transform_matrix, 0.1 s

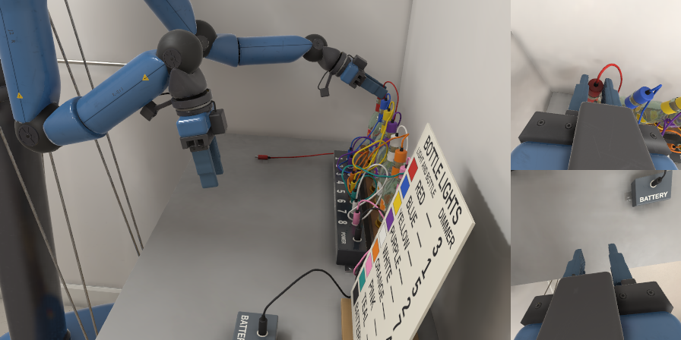R 416 -251 232, 24 0 -97, 0 -100 0, 41. L 770 398 212, 87 1 -49, 1 -100 0, 25. Base. Camera 586 -1146 675, -9 90 -43, 99 12 3
right matrix: 0.972 -0.002 0.236 0.416 -0.002 -1.000 -0.002 -0.251 0.236 0.001 -0.972 0.232; gripper: 0.041
left matrix: 0.490 0.008 0.872 0.770 0.002 -1.000 0.008 0.398 0.872 -0.002 -0.490 0.212; gripper: 0.025
base: 0.000 0.000 0.000

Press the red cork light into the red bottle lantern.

right matrix: 0.972 -0.002 0.236 0.415 -0.002 -1.000 -0.002 -0.251 0.236 0.001 -0.972 0.232
left matrix: 0.486 0.009 0.874 0.770 0.001 -1.000 0.010 0.399 0.874 -0.004 -0.485 0.214; gripper: 0.041
